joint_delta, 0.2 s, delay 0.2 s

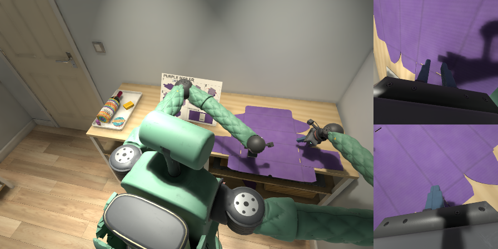R joints 93 77 -104 107 -68 53 -57, 719 -443 881, 22 52 -83, 96 -26 9, 0. L joints 90 4 -101 118 -121 99 36, 562 -200 875, 51 11 -85, -84 -18 -52, 27. Torso joints 606. Base. Camera -230 -230 1902, 59 33 -74, 42 -90 -7

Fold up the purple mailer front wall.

R458380575283678608065501 L585352448512550522660518 B500500500
